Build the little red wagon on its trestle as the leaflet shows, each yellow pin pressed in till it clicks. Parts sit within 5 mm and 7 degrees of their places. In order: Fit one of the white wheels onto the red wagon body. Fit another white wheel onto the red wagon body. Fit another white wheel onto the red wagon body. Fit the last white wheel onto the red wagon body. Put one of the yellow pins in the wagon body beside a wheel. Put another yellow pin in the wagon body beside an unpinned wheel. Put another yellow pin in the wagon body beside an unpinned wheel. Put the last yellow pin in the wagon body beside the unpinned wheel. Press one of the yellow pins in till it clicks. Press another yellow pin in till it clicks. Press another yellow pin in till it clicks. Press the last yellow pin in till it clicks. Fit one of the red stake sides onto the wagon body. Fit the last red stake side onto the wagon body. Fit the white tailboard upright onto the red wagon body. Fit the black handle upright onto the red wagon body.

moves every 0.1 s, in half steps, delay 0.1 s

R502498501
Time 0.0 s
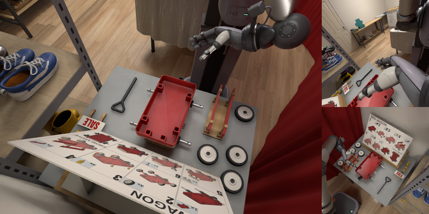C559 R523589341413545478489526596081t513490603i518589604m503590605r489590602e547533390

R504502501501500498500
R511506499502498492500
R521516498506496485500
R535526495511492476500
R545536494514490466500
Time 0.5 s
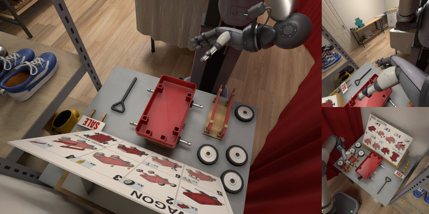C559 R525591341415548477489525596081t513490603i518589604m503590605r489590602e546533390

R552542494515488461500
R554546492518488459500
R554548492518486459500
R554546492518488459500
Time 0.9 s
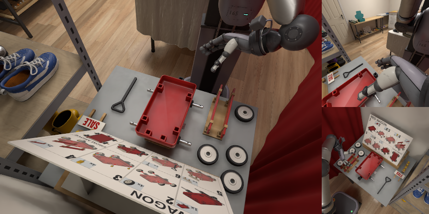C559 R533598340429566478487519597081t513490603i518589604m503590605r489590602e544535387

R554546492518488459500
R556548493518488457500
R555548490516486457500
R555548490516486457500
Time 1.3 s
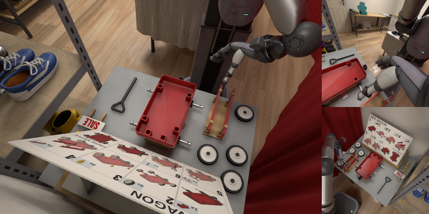C559 R543607339448583481484512598081t513490603i518589604m503590605r489590602e540539383

R555548490516486457500
R554548492518488457500
R553548490518488459500
R555550490518488459500
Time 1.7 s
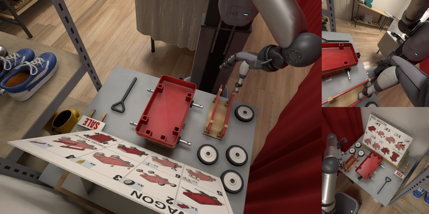C559 R553615337472595487479507597081t513490603i518589604m503590605r489590602e537545378

R555550490516488459500e484556467
R555550490516488457500e481564465
R553550490516488457500
R553552490518486457500
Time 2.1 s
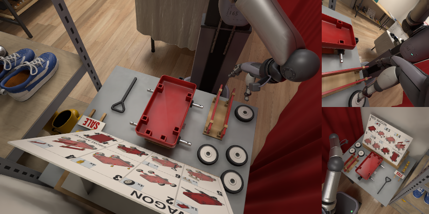C559 R562624336496600496473503596081t513490603i518589604m503590605r489590602e535555372

R553552490518486459500
R554554492518486459500e501584473
R552554492516488459500
R546560492515490463500
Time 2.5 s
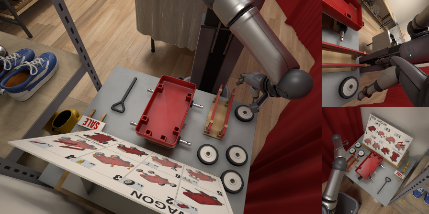C559 R572633334520598507466500594081t513490603i518589604m503590605r489590602e535567367

R537564494511492470500
R528566497507494481500e515574492
R515562498
R506552500501500496500
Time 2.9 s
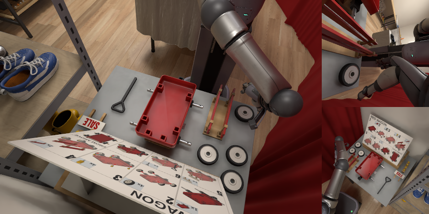C559 R579643333537591516461500592081t513490603i518589604m503590605r489590602e538581364

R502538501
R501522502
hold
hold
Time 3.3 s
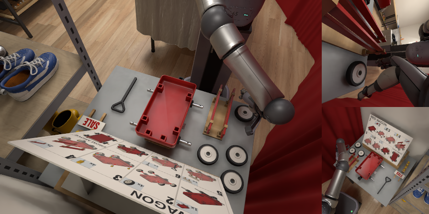C559 R580651333539591517460500592081t513490603i518589604m503590605r489590602e539587364

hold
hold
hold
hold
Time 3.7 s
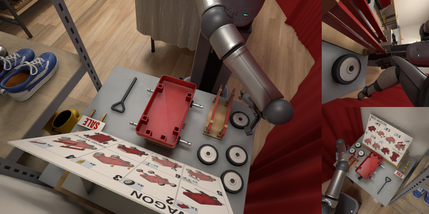C559 R580651333539591517460500592081t513490603i518589604m503590605r489590602e539587364

hold
R501498502
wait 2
R501496502
R499490502
R500482500500502500500
R497474497499508502500
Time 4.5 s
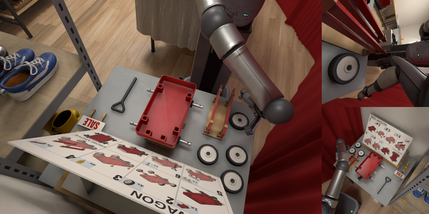C559 R580651333539591517461500592081t513490603i518589604m503590605r489590602e538587364

R493470494498516506500
R487476488500526508500
R483484485499534510500
R481492480499540512500
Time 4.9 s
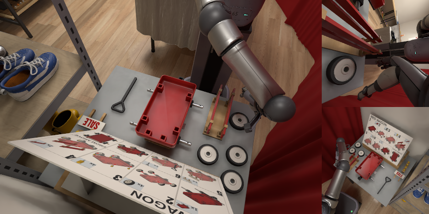C559 R579647332538592513468499595081t513490603i518589604m503590605r489590602e536584364

R479498480499542512500
R479504480499542512500e470506504
R481510480497540512500e470510502
R482518483497536512500
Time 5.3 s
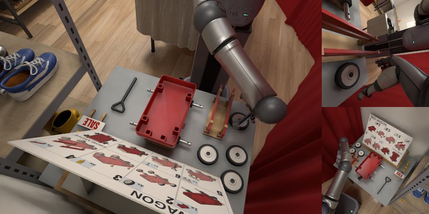C559 R575646328533594504491499600081t513490603i518589604m503590605r489590602e532583364

R487522486497530510500
R490522491500520506500e489520501
R495518496499512504500e492520498
hold
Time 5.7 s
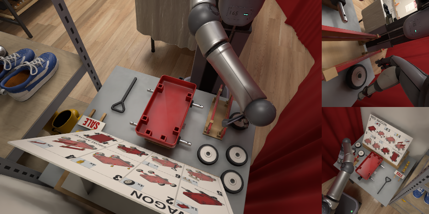C559 R572650325528596498509500600081t513490603i518589604m503590605r489590602e529586365

hold
R502498501500500500500
hold
hold
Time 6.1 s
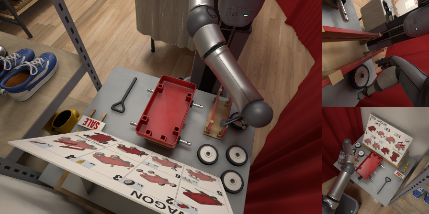C559 R572651325527596497512500599081t513490603i518589604m503590605r489590602e528587365

hold
R501508502
R501518502
R502532501
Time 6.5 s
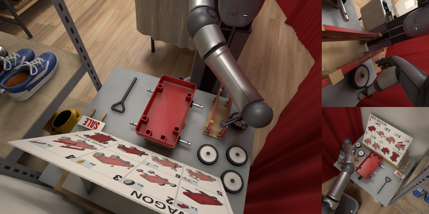C559 R572652325527596497512500599081t513490603i518589604m503590605r489590602e529588365

R502540501
R501544502
R499540502
R499532502
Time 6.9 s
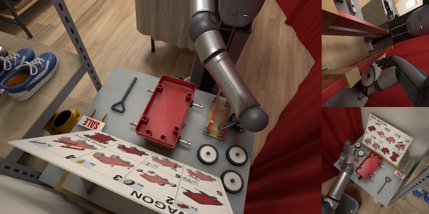C559 R572659325527596497512500599081t513490603i518589604m503590605r489590602e530591364

R500522500
hold
hold
hold
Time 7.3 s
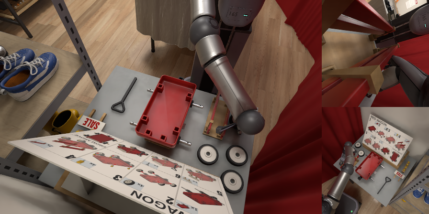C559 R572662325527596497512500599081t513490603i518589604m503590605r489590602e531595365

Rt500504501i500496501m500496500r500496500
Rt500512501i500488501m500488500r500488500
Rt500508501i500488501m500488500r500488500
Rt500505500i500496500m500495500r500496500
Rt500501500i500501500r500496500
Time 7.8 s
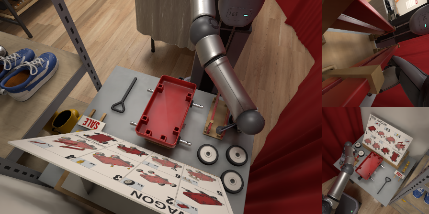C559 R572662325527596497512500599069t513498605i518579606m503580605r490579602e532595365

Rt500512501i500496500m500498500r500496500
Rt500522501i500488501m500494500
Rt501529498i499483500m500491499
Rt501527498m500490499r500496500
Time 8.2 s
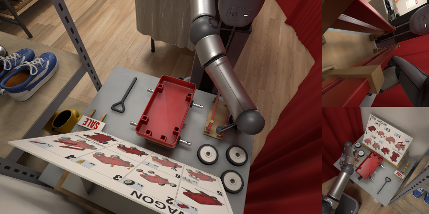C559 R572662325527596497512500599066t513501605i518579605m503579605r489576602e532595365

Rt501527498i499483500
Rr500496500
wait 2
R501494502
R501488502
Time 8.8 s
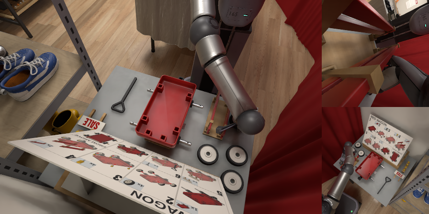C559 R572662325527596497512500599065t513501605i518578605m503579605r489575602e532595365

R501474502
R502460501
R502440501
R500422500
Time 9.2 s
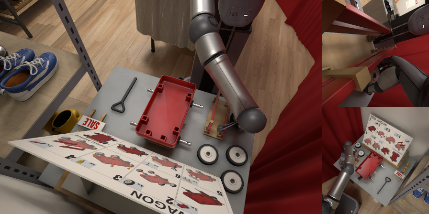C559 R572659325527596497512500599065t513501605i518578605m503579605r489575602e530592364

R501406502
R501396502t499527498r501496500
R501394502
R501400502
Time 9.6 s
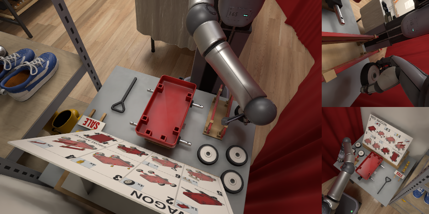C559 R572645324527596497512500599065t513501605i518578605m503579605r489575602e527584365

R501420502
R501444502
R499468502
hold
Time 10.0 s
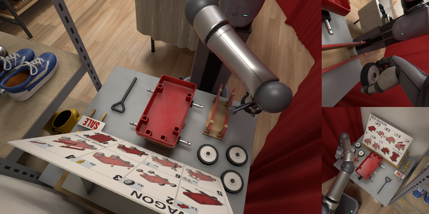C559 R572631325527596497512500599065t513501605i518578605m503579605r489575602e526577366

R502494501
hold
hold
hold
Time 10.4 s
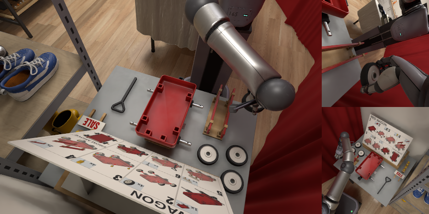C559 R572629324527596497512500599065t513501605i518578605m503579605r489575602e526576366

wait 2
R501506502
R501522502e501522498
R501542502e501542498
R499558502e502558499
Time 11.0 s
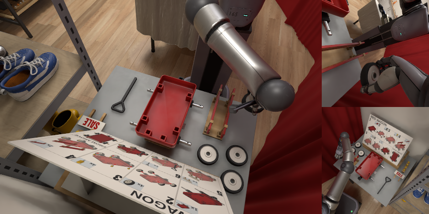C559 R572630325527596497512500599065t513501605i518578605m503579605r489575602e526577366

R500568500e502564499
R501568502e502564499
R501564502e501562498
R501558502e500560500
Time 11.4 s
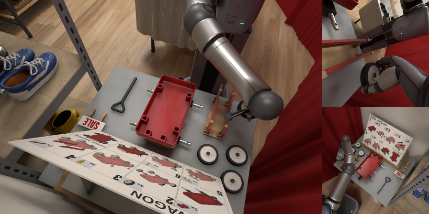C559 R572641324527596497512500599065t513501605i518578605m503579605r489575602e526587366

R501550502e500556500
R501540502e502550501
Re500530500
hold
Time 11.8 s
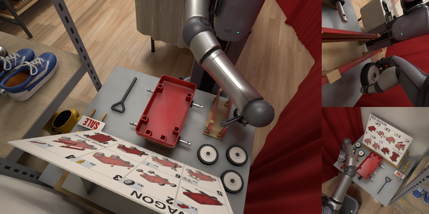C559 R572651325527596497512500599065t513501605i518578605m503579605r489575602e526597366

hold
hold
hold
R500490500
R500476500
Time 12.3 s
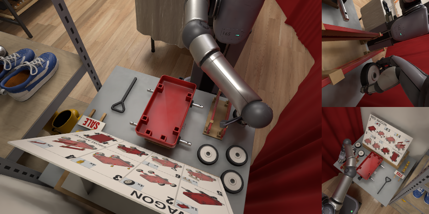C559 R572652325527596497512500599065t513501605i518578605m503579605r489575602e526599366

R499452502500498500500
R497434503498496501500
R490426507491492502500
R476430512485486502500t498527498m502490500
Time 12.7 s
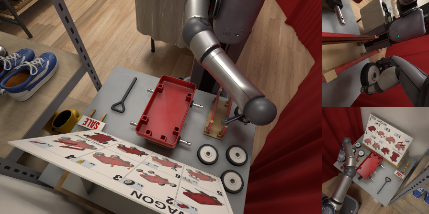C559 R572646325527596497511500599065t513501605i518578605m503579605r489575602e526596366

R462444518477478502500
R452458522470470504500
R447468525468466503500
R445474526465466505500
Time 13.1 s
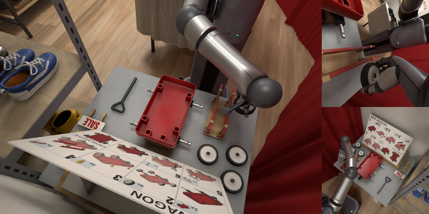C559 R566636326527596489500512599065t511501605i518578606m504579605r490575602e520587370

R443478526465466505500
R443478526465466505500t501527498
R443478526465466505500
R443478526466466503500
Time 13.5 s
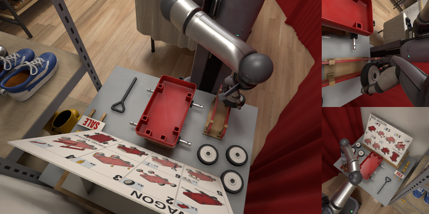C559 R557632330528593475480531593065t511501605i518578606m504579605r490575602e508580378

R443478526466466503500
R443478526465466505500
R444478524465466505500t502527498m500491499
R444480524465466505500
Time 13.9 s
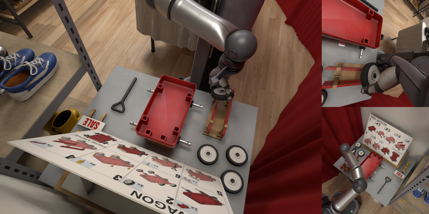C559 R547628334533587463462548579065t511501605i518578606m504579605r490575602e497577388

R444482524465466505500
R444484524465466505500
R444488524465466505500
R444492524465466505500
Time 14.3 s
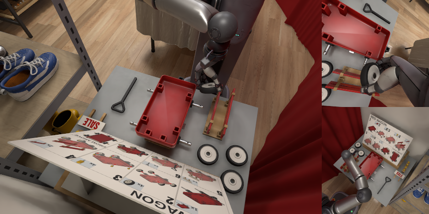C559 R537625337539579453446562558065t513501605i518578606m504578605r490574602e486578400

R442494521465466505500
R442494521466466503500
R442494521465466505500
R444496524465468505500
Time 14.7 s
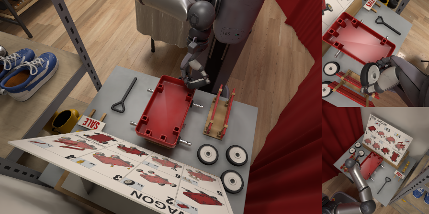C559 R527623340548569446436570532065t513501605i518578606m504578605r490574602e476584414

R444496522465468505500
R442496521465466505500
R442496521465466505500
R442496521465466505500
